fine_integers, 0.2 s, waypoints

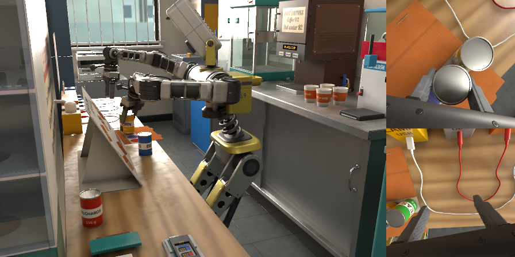R 452 -362 152, 11 2 -99, 18 -98 0, 80. L 393 -155 71, 25 -33 -91, -79 -61 0, 53. Base. Camera 592 1490 505, -29 -92 -28, -95 30 -1
45217,-36223,15181,-31168,-2803,-1671,8014,39288,-15502,7108,25960,-12839,5654,5304,0,0,0

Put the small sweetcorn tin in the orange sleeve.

45207,-36200,15194,-31163,-2804,-1674,8014,39275,-15943,6406,25888,-12912,5712,4406,1,3,-3
